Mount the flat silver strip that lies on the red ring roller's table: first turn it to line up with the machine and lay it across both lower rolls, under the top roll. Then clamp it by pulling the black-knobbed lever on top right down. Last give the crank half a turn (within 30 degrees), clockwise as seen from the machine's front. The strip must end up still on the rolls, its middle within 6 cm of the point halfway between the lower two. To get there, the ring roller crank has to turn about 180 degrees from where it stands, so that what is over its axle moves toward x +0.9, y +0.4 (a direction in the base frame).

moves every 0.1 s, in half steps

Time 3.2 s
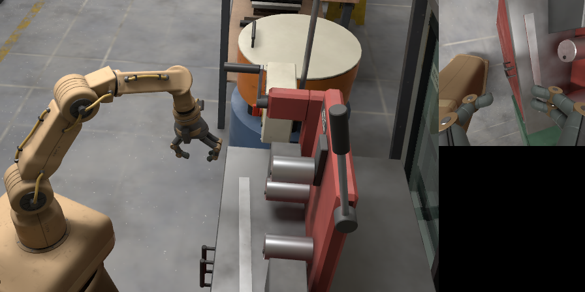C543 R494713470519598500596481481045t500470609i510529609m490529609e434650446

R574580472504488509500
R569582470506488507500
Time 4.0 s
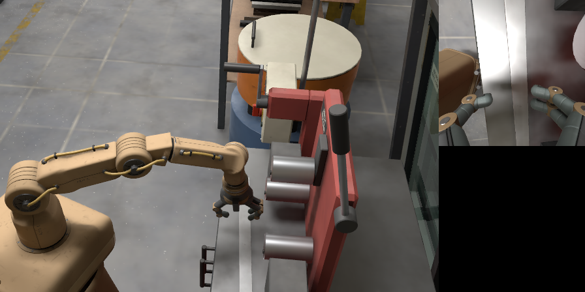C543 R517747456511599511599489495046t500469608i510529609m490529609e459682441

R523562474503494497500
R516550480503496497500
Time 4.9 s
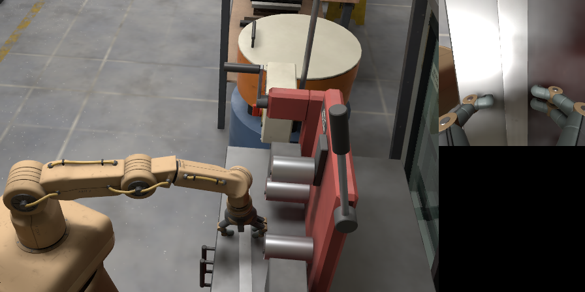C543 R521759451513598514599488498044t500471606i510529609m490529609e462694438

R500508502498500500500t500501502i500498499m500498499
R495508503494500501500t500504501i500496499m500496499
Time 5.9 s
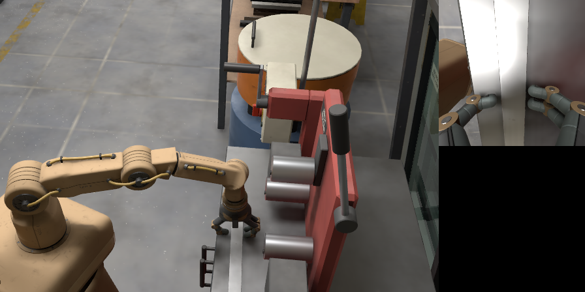C543 R516759451507600504600493497038t500474607i510526609m490526610e461691440

Rt500501503i500497500m500497500
Rt500505502i500495500m500495500
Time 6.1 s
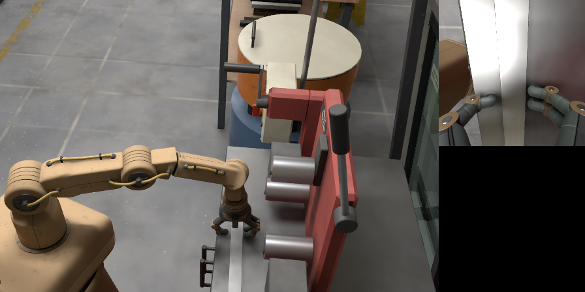C543 R516759451507600504600493497037t500474607i510526609m490526610e461691440

Ri500495500m500495500
R503506503t500503501i500495500m500494500
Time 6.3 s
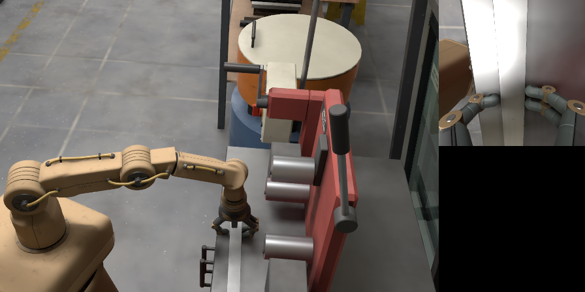C543 R516759451507600504600493497030t500478607i510522609m490522610e461691441

Ri500495500m500494500
Rt500501501i500495500m500494500
Rt500497501i500499499m500499499
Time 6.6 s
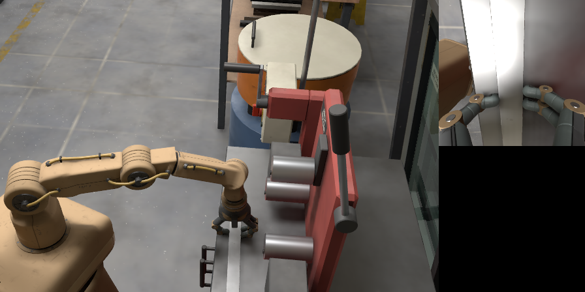C543 R516759452507600504600493497027t500478607i510519610m490519610e461690441

Rt500503499i500496498m500496498
Rt500509496i500492495m500492495
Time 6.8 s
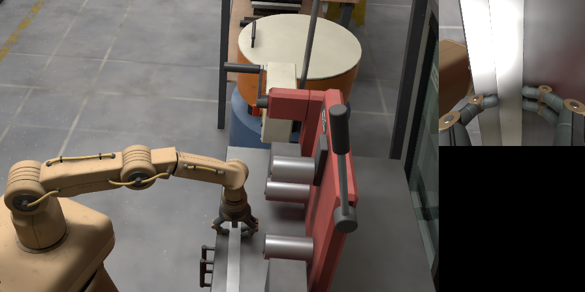C543 R516759452507600504600493497026t500478606i510518608m490518609e461691441

Rt500513494i500489494m500489494
Rt500513495i500490496m500489495
R500496502t500515494i500488495m500488495
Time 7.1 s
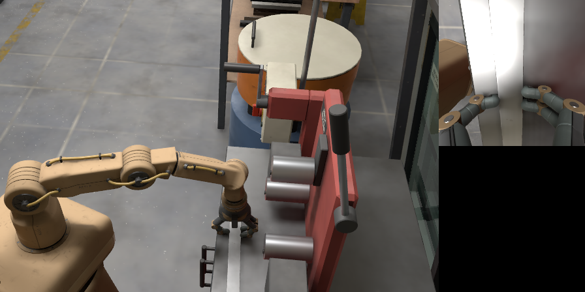C543 R516759452507600504600493497025t500478606i510518608m490518608e461691441

R500488502
R500476502i500488495
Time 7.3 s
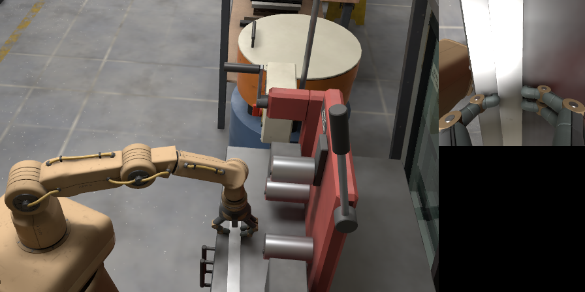C543 R516758452507600504600493497024t500479608i510517608m490517608e461689441

R500464502499500496500m500488495
R503456497497502488500
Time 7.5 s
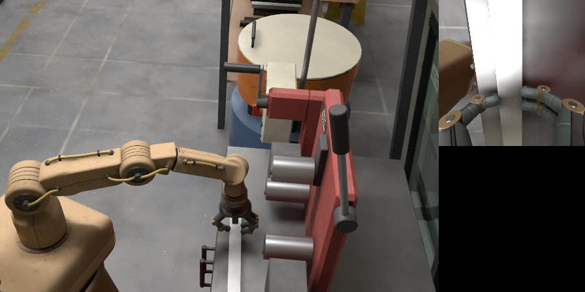C543 R516755452509600504600491497024t500479608i510517609m490517609e460686441

R508456490496502482500
R514460479497504476500
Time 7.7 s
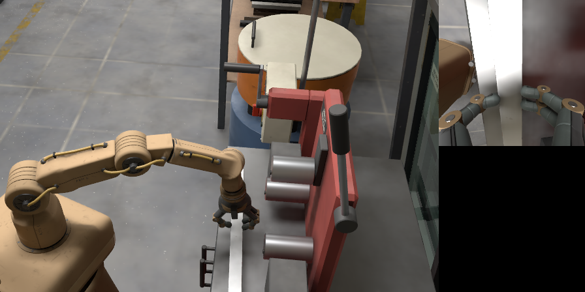C543 R517750451515599503599485497024t500478608i510517609m490517609e458679440

R516464472496504470500t500515491i500489495
R514466472497504470500
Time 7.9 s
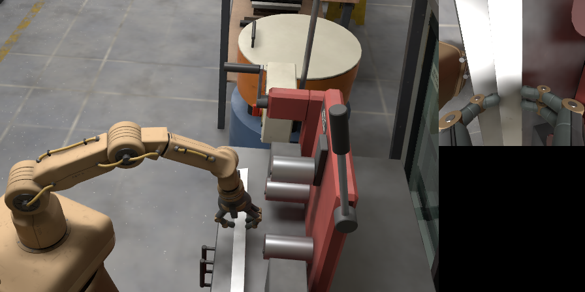C543 R519746447526597501596474495024t500478608i510517609m490517609e455672439

R513468475498504472500
R511472477499502476500
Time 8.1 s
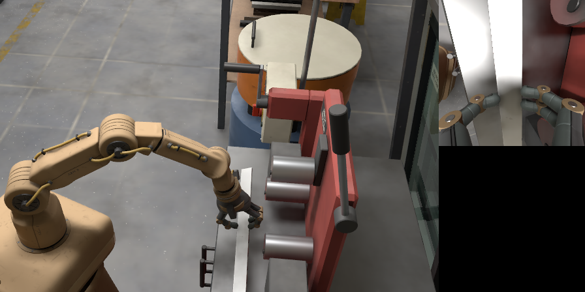C543 R521742444536593500593464494024t500478608i510517609m490517609e453667438

R508476480499500478500
R506478482500502480500
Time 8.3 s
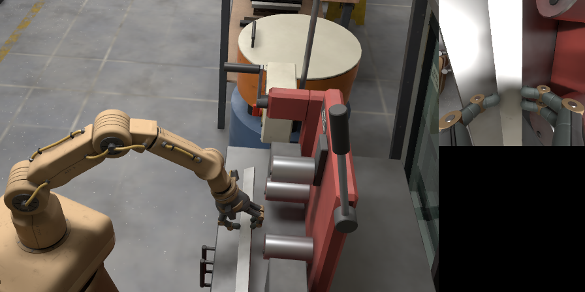C543 R522740442544590500590456494024t500478608i510517609m490517609e450663437

R507478486499502484500
R506480490499500488500
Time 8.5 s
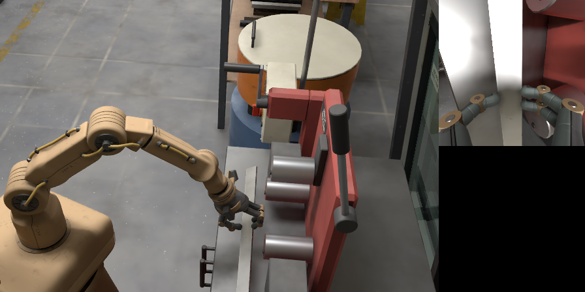C543 R523737440550587499586450493024t500478608i510517609m490517609e449661436

R503484495500500490500
R502492498501500494500
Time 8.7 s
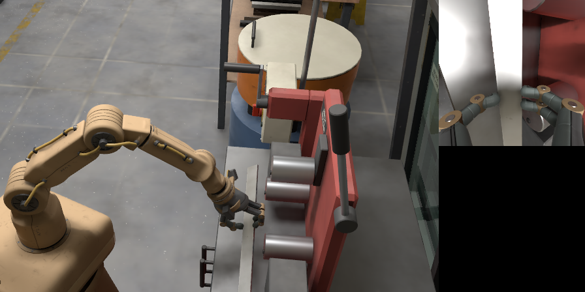C543 R523735440553585499584447493024t500478608i510517609m490517609e448660435

Rt500516489m500489495
hold
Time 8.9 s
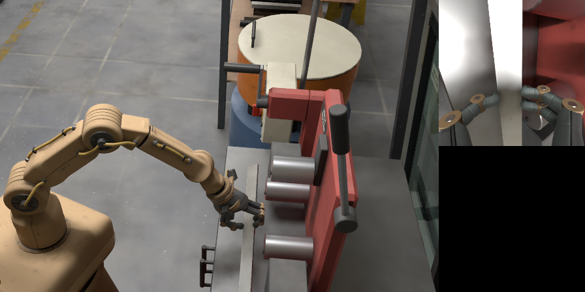C543 R523735439554584500584446493024t500479608i510517609m490517609e447659435

hold
R500494502
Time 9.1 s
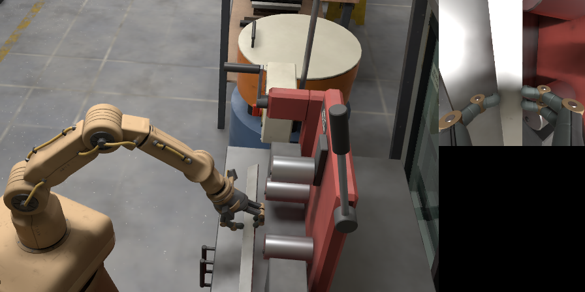C543 R523735439554584500584446493024t500479608i510517609m490517609e447659435

R500480500e498480500
R500464500e500464500
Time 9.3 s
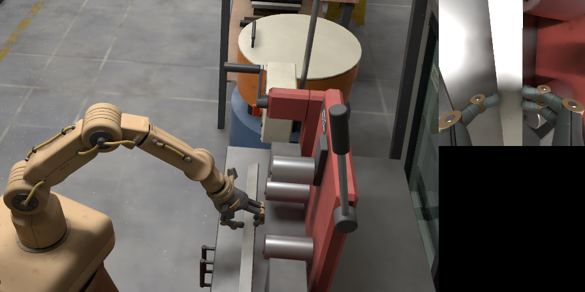C543 R523734439554584500584446493024t500479608i510517609m490517609e447658435

R500456500e500456500
R498456502e498456500
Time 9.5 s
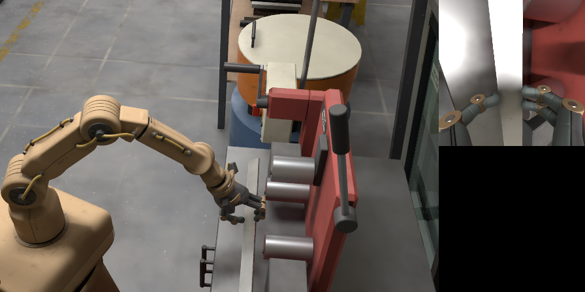C543 R523728439554584500584446493024t500479608i510517609m490517609e447653435

R498460502e500458500
R500474502e502470500
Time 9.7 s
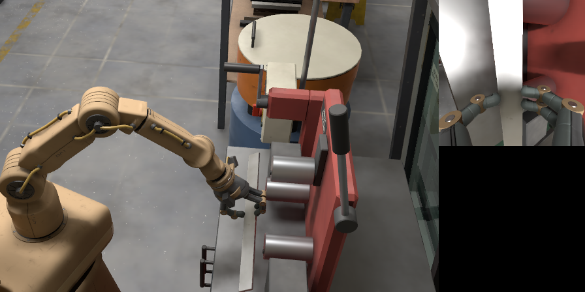C543 R523724439554584500584446493024t500479608i510517609m490517609e447648435

hold
hold
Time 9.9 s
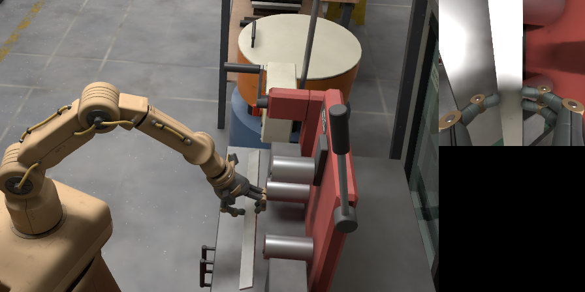C543 R523723439554584500584446493024t500479608i510517609m490517609e448647435

R500498500
hold
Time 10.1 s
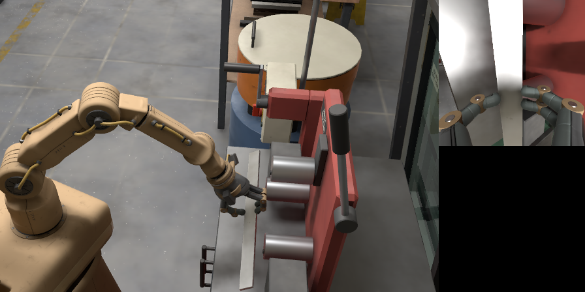C543 R523723439554584500584446493024t500479608i510517609m490517609e447647435

hold
R512500497
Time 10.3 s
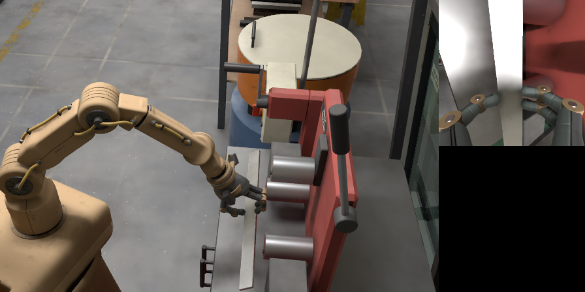C543 R523723439554584500584446493024t500479608i510517609m490517609e447647435

R527500492
R537502490
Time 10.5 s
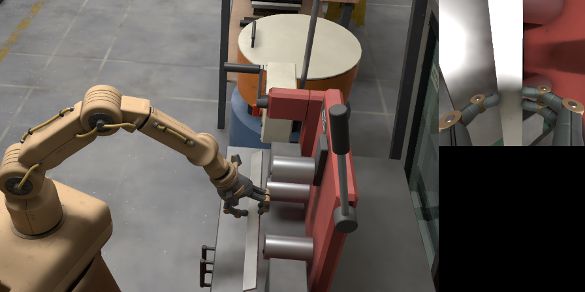C543 R525723439554584500584446493024t500479608i510517609m490517609e449649435

R541504491
R541504493
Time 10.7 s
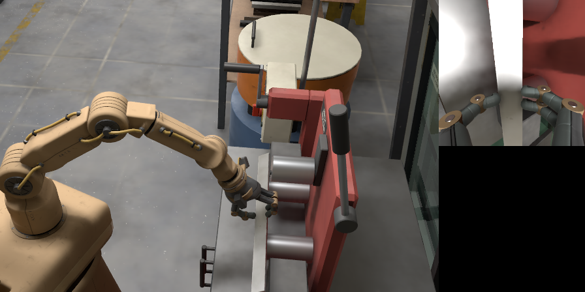C543 R531723437554584500584446493024t500479608i510517609m490517609e452653434

R538506494500500498500
R532508495
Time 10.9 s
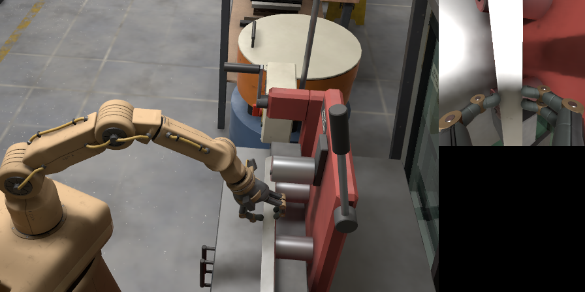C543 R535724436554584500584446493024t500479608i510517609m490517609e455657434

R526510498
R518512500
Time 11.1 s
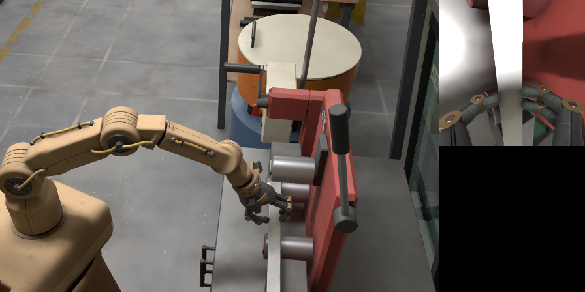C543 R538725436554584500584446493024t500479608i510517609m490517609e456661434

R510510500
R504506501
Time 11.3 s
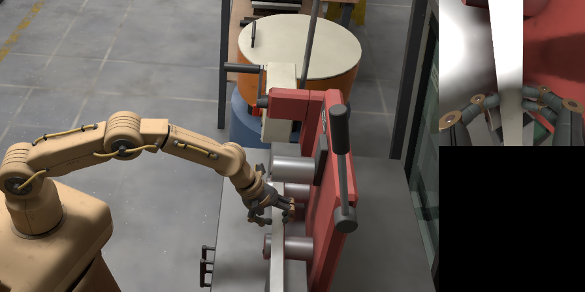C543 R539727436554584500584446493024t500479608i510518609m490518610e457663434

hold
hold
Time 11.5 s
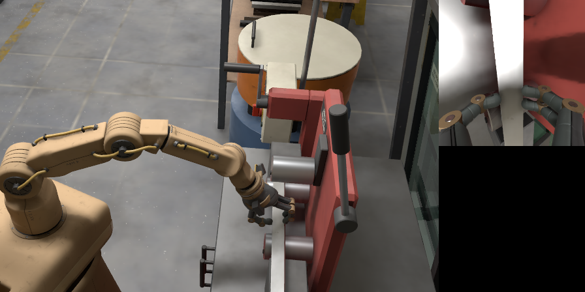C543 R539727436555584500584446493024t500480607i510518610m490518610e458663434

R500506502t500511493i500491496m500490496
R500508502t500504498i500496499m500496499
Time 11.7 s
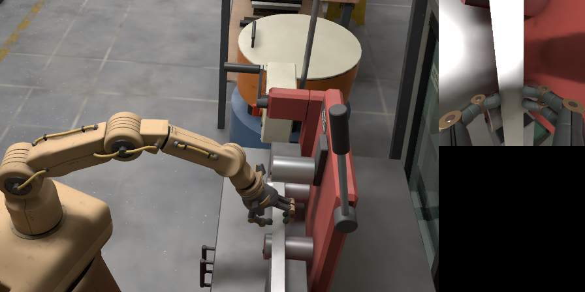C543 R539727436555584500584446493024t500480606i510519610m490519610e458663434

R498510502t500499501i500500499m500499500
R498512502t500497502i500500499m500500499
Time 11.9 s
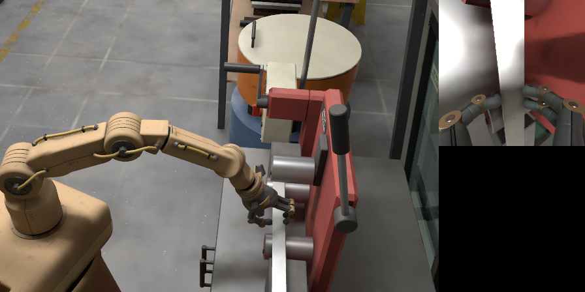C543 R539727436555584500584445493024t500481605i510519611m490519611e458663434

R498510500t500496501i500502499m500502499
R498506500t500495501i500505500m500505500
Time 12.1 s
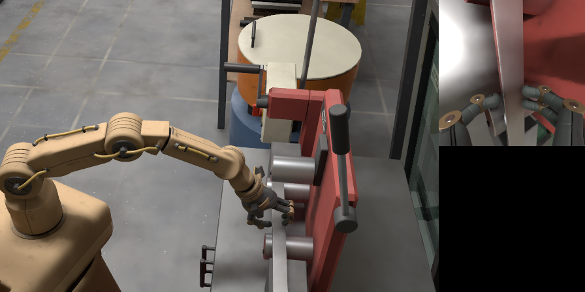C543 R539729436555584500584446493026t500478607i510519610m490519610e458663434

R494492501t500491501i500510500m500510500
R491476498498500500500t500492502i500509499m500509499
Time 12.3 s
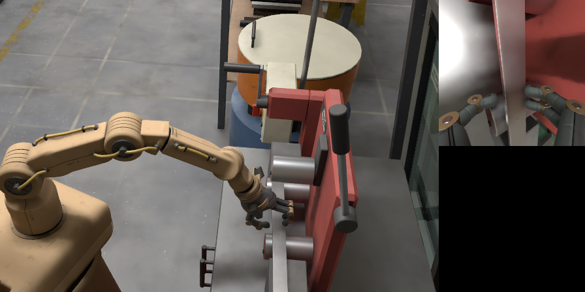C543 R538729436555584500584446493034t500475608i510523610m490523610e457662434

R490456484493498497500m500507499
R487442468487498497500
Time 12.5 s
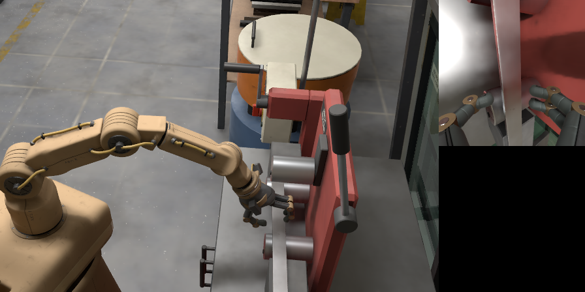C543 R537724434555583498583445495044t500470609i510528609m490528609e456659433

R485428458481498496500
R485416452476496493500t500500499
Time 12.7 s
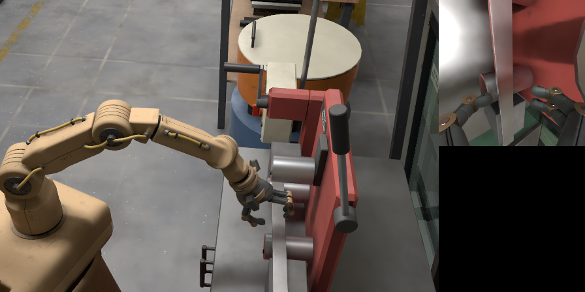C543 R535716430557582493582443499046t500469609i510529609m490530609e452653432

R488410454472496492500
R491408457469496490500
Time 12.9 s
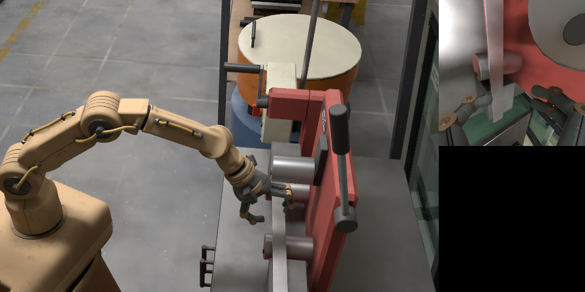C543 R534709425559580488581441505046t500469608i510529609m490530609e449648432

R496412464466494487500
R500420471464494487500
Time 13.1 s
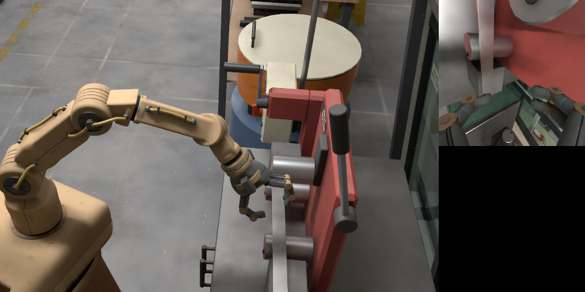C543 R533699421562576480578439513046t500469608i510529609m490530609e445644432

R503424477464496487500
R504428479464496487500
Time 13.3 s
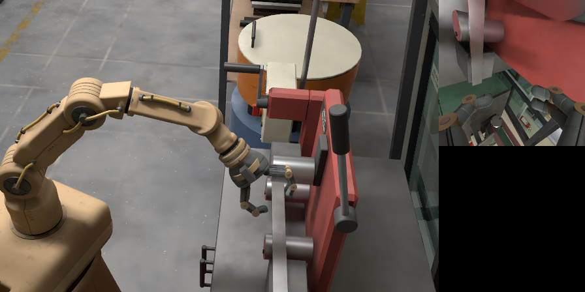C543 R533688417567568470574438526046t500469608i510529609m490530609e443642432

R502432483464494487500
R503434485464494487500
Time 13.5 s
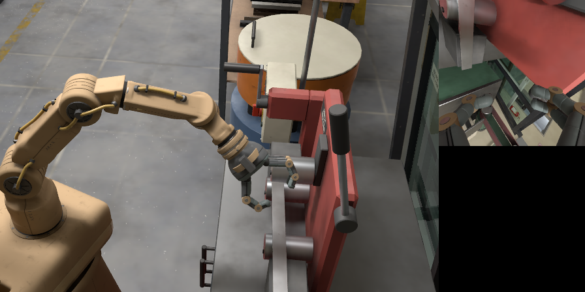C543 R533682415570562465571438533046t500469608i510529609m490530609e440640433

R503436487464494487500
R505438487464496487500
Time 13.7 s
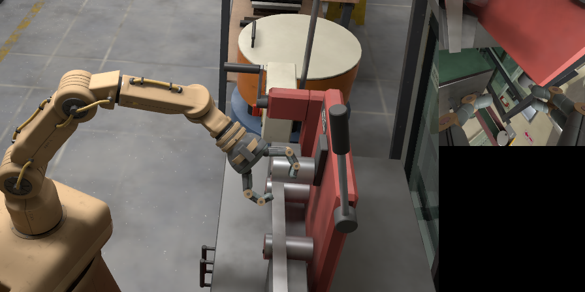C543 R534673413575551458567441545046t500469608i510529609m490530609e439639433

R506438489464496487500
R506438490464494487500
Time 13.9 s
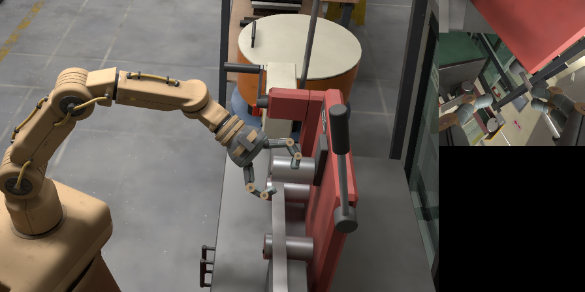C543 R534666411577542453563444554046t500469608i510529609m490530609e437638434

R506440490464494487500
R506440490464496487500
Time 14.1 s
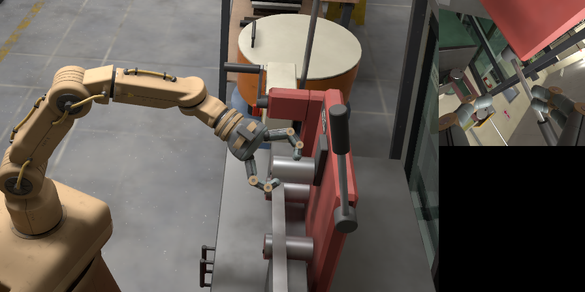C543 R535659410580532450559449562046t500469608i510529609m490530609e436637434

R506440490464496487500
R506442489464496487500
